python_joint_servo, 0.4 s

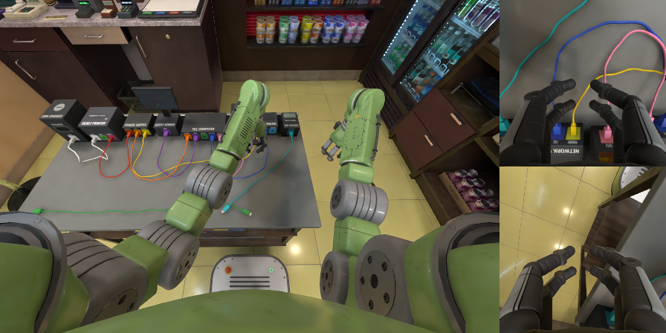R joints 17 3 78 26 128 137 -3, 540 -345 68, -2 0 -100, -41 91 0, 21, tips 19 -19 147, 18 18 146, -18 19 147, -18 -18 147. L joints -23 25 47 38 125 142 59, 576 -17 68, -2 0 -100, -1 100 0, 21, tips 18 18 147, 18 -18 147, -18 -19 146, -18 19 147. Torso joints 654. Base. Head 0 58. Camera 103 -3 674, 53 0 -85, 0 -100 0
right.servo_j([0.304, 0.051, 1.360, 0.451, 2.229, 2.388, -0.059])
right.gripper.move(0.021)
right.move_thumb(0.019, -0.019, 0.147)
right.move_index(0.018, 0.018, 0.146)
right.move_middle(-0.018, 0.019, 0.147)
right.move_ring(-0.018, -0.018, 0.147)
left.servo_j([-0.405, 0.430, 0.815, 0.660, 2.181, 2.475, 1.027])
left.gripper.move(0.021)
left.move_thumb(0.018, 0.018, 0.147)
left.move_index(0.018, -0.018, 0.147)
left.move_middle(-0.018, -0.019, 0.146)
left.move_ring(-0.018, 0.019, 0.147)
torso.move(0.654)
base.move(0.000, 0.000, 0.000)
head.move(0.000, 1.012)

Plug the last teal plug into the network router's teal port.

right.servo_j([0.290, 0.011, 1.399, 0.456, 2.222, 2.397, -0.095])
right.gripper.move(0.024)
right.move_index(0.018, 0.020, 0.146)
right.move_middle(-0.018, 0.020, 0.147)
right.move_ring(-0.018, -0.020, 0.147)
left.servo_j([-0.382, 0.379, 0.872, 0.669, 2.158, 2.506, 0.981])
left.move_index(0.018, -0.019, 0.147)
left.move_middle(-0.018, -0.019, 0.147)
head.move(-0.003, 1.011)
